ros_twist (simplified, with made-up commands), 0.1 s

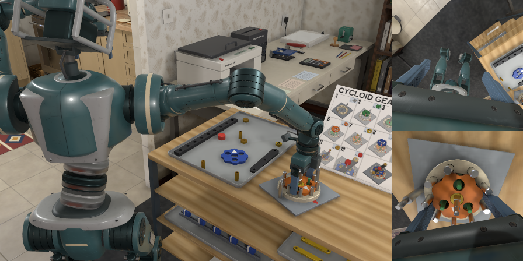R 26 -685 42, 0 0 -100, 77 -63 0, 101. L 351 28 372, 0 0 -100, 0 -100 0, 110. Base. Camera -989 -369 780, 88 2 -47, 2 -100 -1

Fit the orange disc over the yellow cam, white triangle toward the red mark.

right_twist: {linear: {x: 0.000, y: 0.000, z: 0.000}, angular: {x: 0.00, y: 0.04, z: 0.00}}
right_gripper: {position: 0.091}
left_twist: {linear: {x: 0.000, y: 0.000, z: 0.000}, angular: {x: 0.00, y: 0.00, z: 0.00}}
left_gripper: {position: 0.110}
cmd_vel: {linear: {x: 0.000, y: 0.000}, angular: {z: 0.00}}
